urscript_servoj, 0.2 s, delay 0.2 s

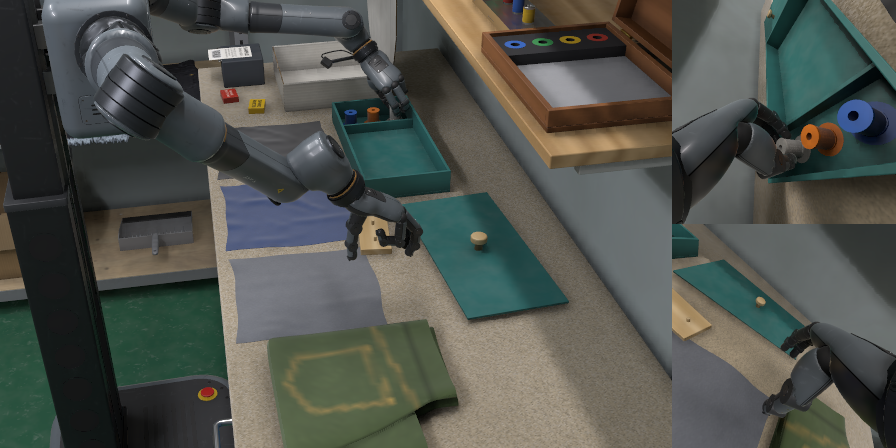R joints 40 106 -81 131 20 -30 84, 468 -348 925, 0 -1 -100, 100 1 0, 80, tips 17 -2 123, 28 95 125, 6 95 125, -13 40 67. L joints 33 50 -30 67 89 -50 -82, 676 371 845, 38 13 -91, -34 94 -1, 22, tips 17 -29 123, 25 -67 124, 6 -68 124, -13 -42 57. Torso joints 708. Base. Camera 152 -1648 1805, 15 84 -53, 98 -20 -3
servoj([0.6945, 1.8433, -1.4195, 2.2831, 0.3571, -0.5217, 1.4672]) # right
rq_move(42) # right
set_thumb([0.017, -0.002, 0.123]) # right
set_index([0.028, 0.095, 0.125]) # right
set_middle([0.006, 0.095, 0.125]) # right
set_ring([-0.013, 0.040, 0.067]) # right
servoj([0.5723, 0.8782, -0.5223, 1.1665, 1.5509, -0.8698, -1.4335]) # left
rq_move(196) # left
set_thumb([0.017, -0.029, 0.123]) # left
set_index([0.025, -0.067, 0.124]) # left
set_middle([0.006, -0.068, 0.124]) # left
set_ring([-0.013, -0.042, 0.057]) # left
set_torso([0.708])
set_base([0.000, 0.000, 0.0000])

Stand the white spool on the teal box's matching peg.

rq_move(43) # right
set_index([0.028, 0.095, 0.124]) # right
servoj([0.5701, 0.8681, -0.5235, 1.1538, 1.5501, -0.8636, -1.4461]) # left
rq_move(234) # left
set_thumb([0.018, -0.039, 0.121]) # left
set_index([0.025, -0.063, 0.123]) # left
set_middle([0.006, -0.062, 0.122]) # left
set_ring([-0.013, -0.041, 0.057]) # left
set_base([0.000, 0.000, 0.0002])
